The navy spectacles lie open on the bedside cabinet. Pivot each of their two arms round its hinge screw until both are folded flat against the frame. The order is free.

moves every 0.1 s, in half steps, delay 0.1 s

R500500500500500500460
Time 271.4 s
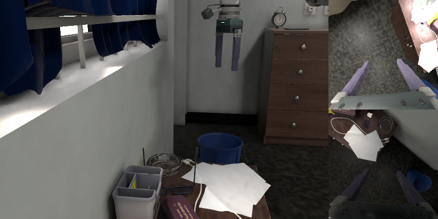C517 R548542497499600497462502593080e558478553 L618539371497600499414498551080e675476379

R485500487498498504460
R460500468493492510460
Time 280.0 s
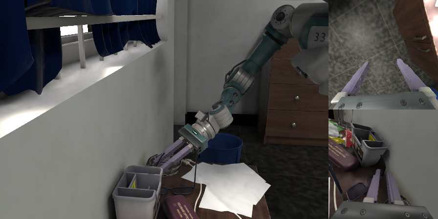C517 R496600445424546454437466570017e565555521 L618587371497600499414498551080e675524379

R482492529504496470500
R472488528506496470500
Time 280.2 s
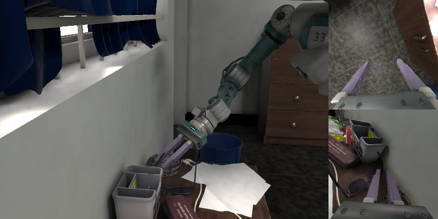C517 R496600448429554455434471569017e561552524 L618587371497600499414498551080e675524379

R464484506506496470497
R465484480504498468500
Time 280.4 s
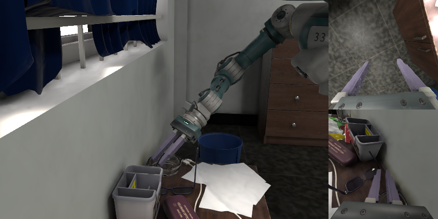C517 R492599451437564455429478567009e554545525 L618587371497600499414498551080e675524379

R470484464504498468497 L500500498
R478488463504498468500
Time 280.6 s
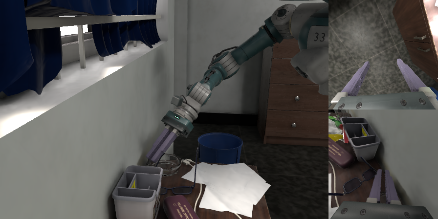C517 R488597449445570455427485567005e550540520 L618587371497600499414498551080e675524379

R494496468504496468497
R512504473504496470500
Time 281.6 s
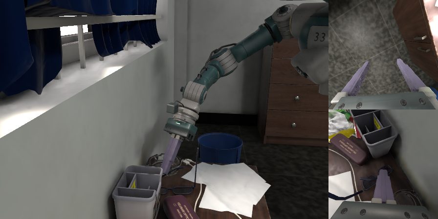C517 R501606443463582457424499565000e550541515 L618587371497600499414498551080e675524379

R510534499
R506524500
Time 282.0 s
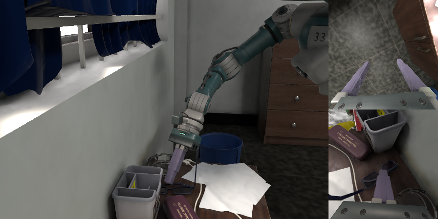C517 R503612443463582457424499565000e551543514 L618587371497600499414498551080e675524379

R500506500
hold
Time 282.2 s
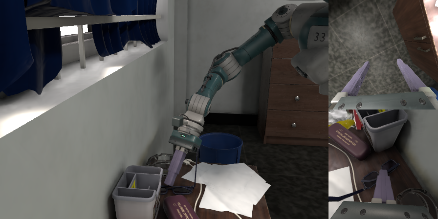C517 R503613443463582457424499565000e551543514 L618587371497600499414498551080e675524379

hold
R500492502500500500500
R502484504500500500526
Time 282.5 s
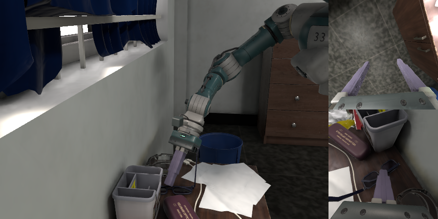C517 R503613443463582457424499565000e551543514 L618587371497600499414498551080e675524379

R513480515500502502500
R528482528498504502500
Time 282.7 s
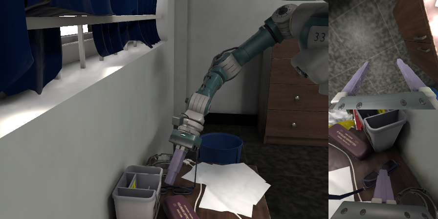C517 R503611443463582457424499565000e551543516 L618587371497600499414498551080e675524379

R547478547498508504500
R561470554498512506500
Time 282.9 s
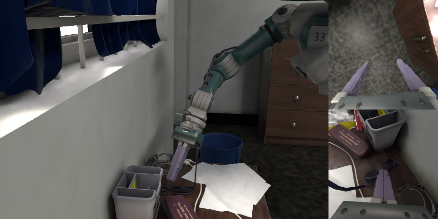C517 R505609446461582457425499566004e551543519 L618587371497600499414498551080e675524379

R569458550498512508500
R570450532496512506500
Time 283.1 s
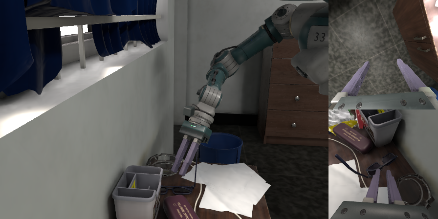C517 R511607451458581458427498568022e553543527 L618587371497600499414498551080e675524379

R562442500496512506500
R550440471498512506500
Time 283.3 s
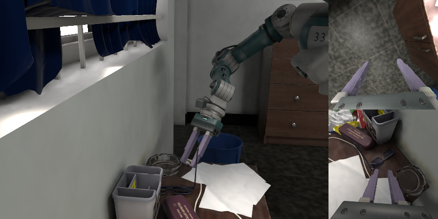C517 R518602455454579459430497571026e555542533 L618587371497600499414498551080e675524379

R533448454498510506500
R517464455498508504500
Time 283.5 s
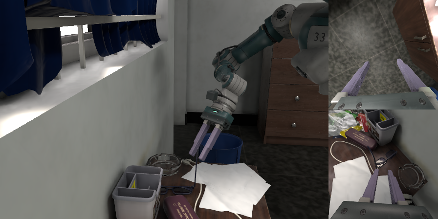C517 R523596453451577460433496574026e555543532 L618587371497600499414498551080e675524379

R506482472
R501494490
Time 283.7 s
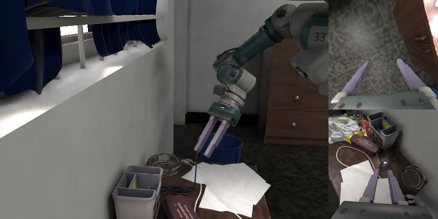C517 R525592448448576461436495576026e555545528 L618587371497600499414498551080e675524379

hold
hold
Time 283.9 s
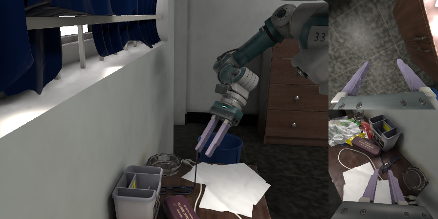C517 R526591447448576462436495577026e555545526 L618587371497600499414498551080e675524379

hold
R483520491502502500495
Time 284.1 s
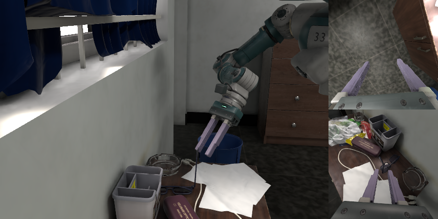C517 R526591447448576462436495577026e555545526 L618587371497600499414498551080e675524379

R469540482502504500500
R469540480
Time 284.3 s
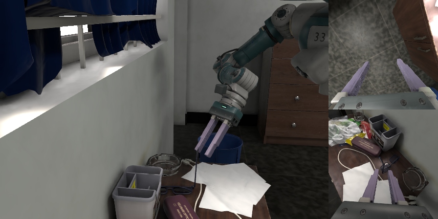C517 R523593446448577463437494577026e555546524 L618587371497600499414498551080e675524379

R481526487
hold
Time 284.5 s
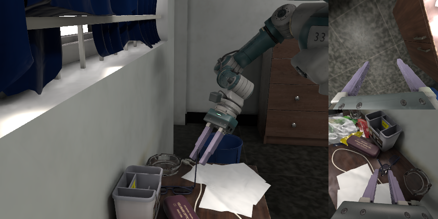C517 R521597444447577463437494578021e555547522 L618587371497600499414498551080e675524379

hold
hold
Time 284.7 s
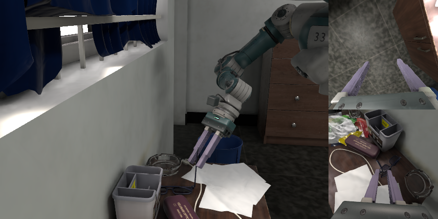C517 R520598444447577463437494578021e555547522 L618587371497600499414498551080e675524379

R500500500500500500496
hold
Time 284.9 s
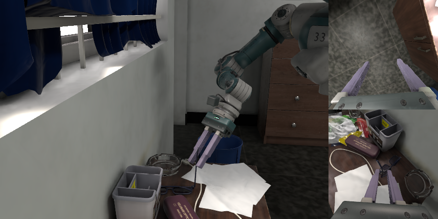C517 R520598444447577463437494578017e555547522 L618587371497600499414498551080e675524379

R500500500500500500496
hold
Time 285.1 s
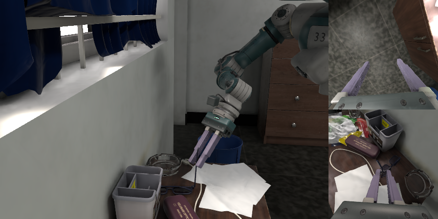C517 R520598444447577463437494578017e555547522 L618587371497600499414498551080e675524379

R500500498500500500496
hold
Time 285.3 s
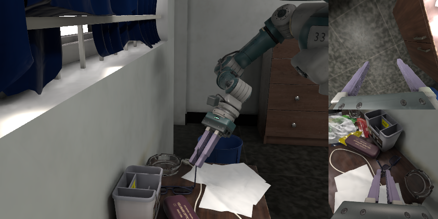C517 R520598444447577463437494578013e555547522 L618587371497600499414498551080e675524379

R500500500500500500497
hold
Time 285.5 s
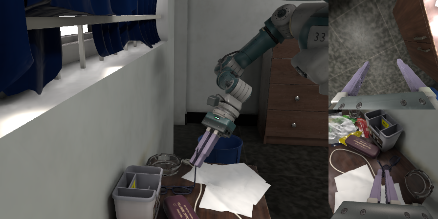C517 R520598444447577463437494578005e555547522 L618587371497600499414498551080e675524379

hold
hold
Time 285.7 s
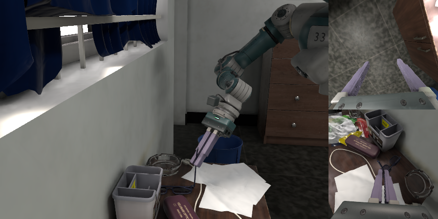C517 R520598444447577463437494578005e555547522 L618587371497600499414498551080e675524379

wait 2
R490500501499500486500
R480502499500500470500
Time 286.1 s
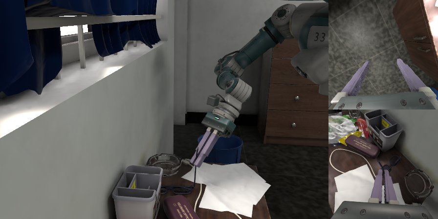C517 R520598444447577463437494578005e555547522 L618587371497600499414498551080e675524379

R474502500502500460500
R474504502499500458500
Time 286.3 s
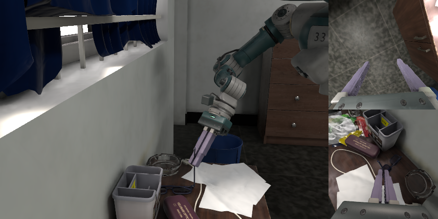C517 R518598444458583463437502578005e552543520 L618587371497600499414498551080e675524379

R476506501499500458500
R478508501499500458500
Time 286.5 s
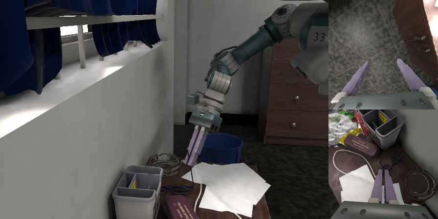C517 R516598444467587464438509578005e551542519 L618587371497600499414498551080e675524379

R482508499500500464500
R486508499500500470512
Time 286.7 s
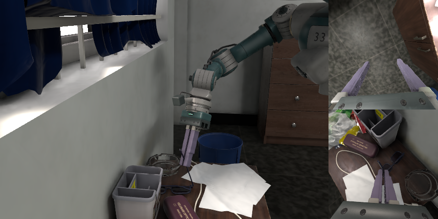C517 R513599444481591463440518578005e549539516 L618587371497600499414498551080e675524379

hold
R498502500500502494500
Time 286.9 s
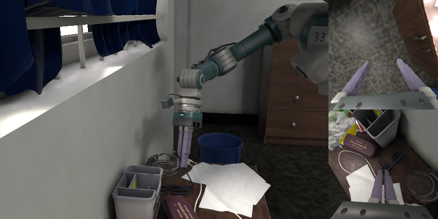C517 R512600444491593463442525577005e548538512 L618587371497600499414498551080e675524379

hold
hold
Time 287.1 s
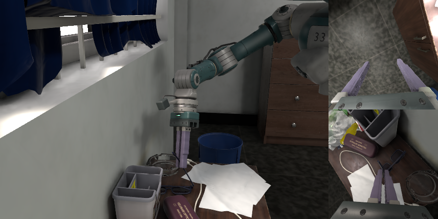C517 R512600444494593463443527577011e548538511 L618587371497600499414498551080e675524379

R498500500
hold
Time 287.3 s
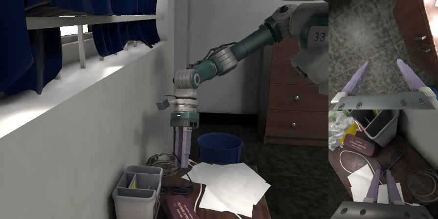C517 R512600444493593463443527578017e548538511 L618587371497600499414498551080e675524379

hold
hold
R515492511499498510500
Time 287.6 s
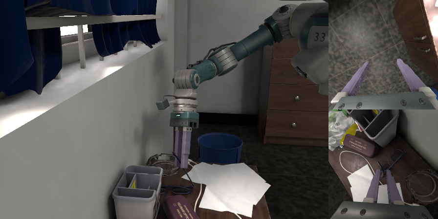C517 R512600444493593463443527578017e548538511 L618587371497600499414498551080e675524379

R529486522499498520496
R533486520498498530500
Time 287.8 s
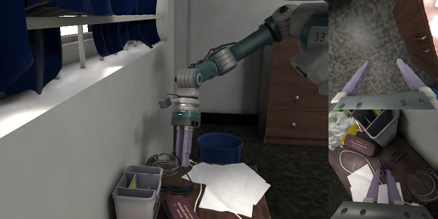C517 R514598446487592463441523577017e548538517 L618587371497600499414498551080e675524379

R524490505496498534500
R515490489494498536497
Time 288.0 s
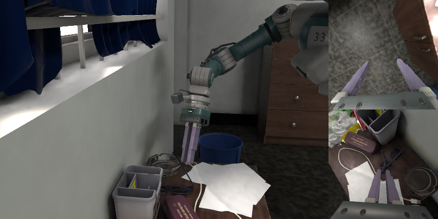C517 R516597447479590462439518577013e549539520 L618587371497600499414498551080e675524379

R509490483494498538500
R503492484496498538497
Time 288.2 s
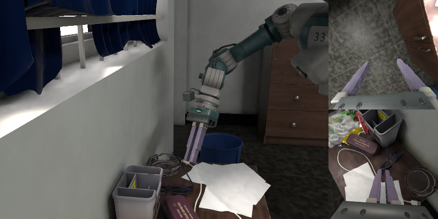C517 R517596445465585460436510576009e551541524 L618587371497600499414498551080e675524379

R499494486496498536500
R484502493497500524497
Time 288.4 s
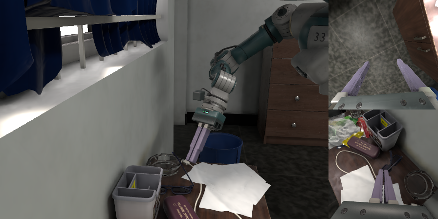C517 R518596444457581459435504576003e552542524 L618587371497600499414498551080e675524379

R468510498
R452522501
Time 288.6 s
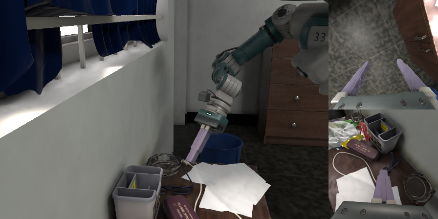C517 R516596444451577458435500576000e553544524 L618587371497600499414498551080e675524379

R446530499
R450540501
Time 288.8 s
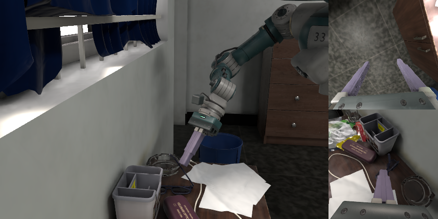C517 R511599444451577458435500576000e553544523 L618587371497600499414498551080e675524379

R458542501
R472544500
